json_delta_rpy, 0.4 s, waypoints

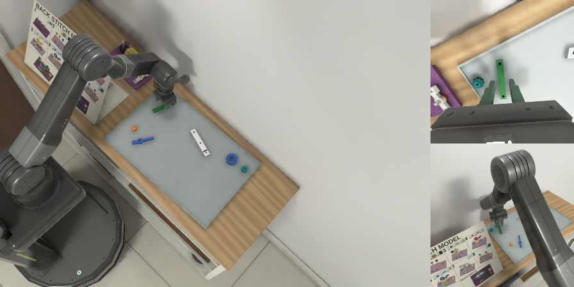R 636 -65 890, 0 0 -100, -31 -95 -1, 30. Base. Camera 96 -619 2376, 35 18 -92, 67 -73 11

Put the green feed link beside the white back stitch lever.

{"arm": {"position": {"x": -0.5, "y": 2.3, "z": -20.2}}, "base": {"forward": 0.2, "left": 0.2, "turn_left": 0.0}}
